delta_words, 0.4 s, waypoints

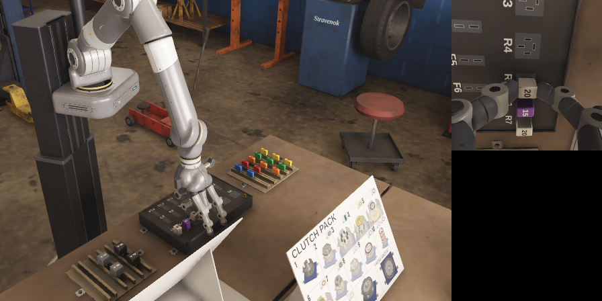R -81 903 1125, 4 100 -4, 75 -6 -66, 16, tips 0 -20 175, 30 95 176, 0 19 177, -30 95 176. Base. Camera 983, 1 52 86, 100 -2 0

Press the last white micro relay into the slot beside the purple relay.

R down 6 tipaway 0 close 15t500525488i500500500m500461479r500500500 B501500500
